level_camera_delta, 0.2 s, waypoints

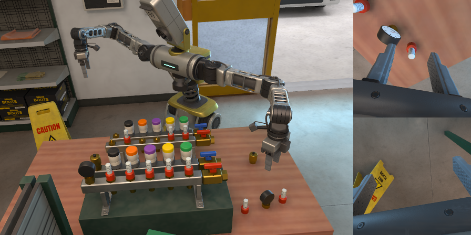R -532 661 1543, 0 100 0, 13 0 -99, 110. L 307 743 824, -1 100 0, 70 0 72, 48. Base. Camera 1759, -3 54 84, 100 5 0

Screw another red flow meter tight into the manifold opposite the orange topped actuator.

R500500500 L534530477500498499500 B500500500
